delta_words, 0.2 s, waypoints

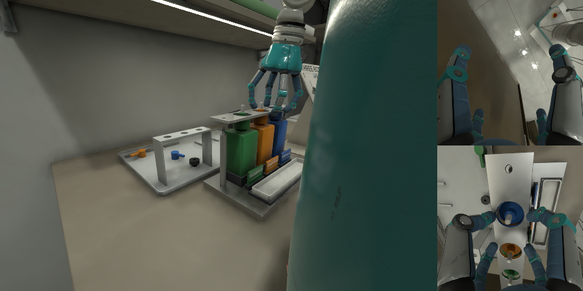R 122 58 422, -12 99 11, -3 11 -99, 61, tips 0 -35 124, 38 0 122, 0 39 122, -36 0 123. L -445 -57 -292, 0 100 0, 51 0 86, 126, tips 0 73 123, 73 0 123, 0 -73 123, -73 0 123. Base. Head -60 20. Camera 221, 0 35 94, 100 0 0

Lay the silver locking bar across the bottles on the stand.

R down 4 near 1 tipaway 0 close 15t500524491i472496491m497473492r532496485 L right 0 B500500500
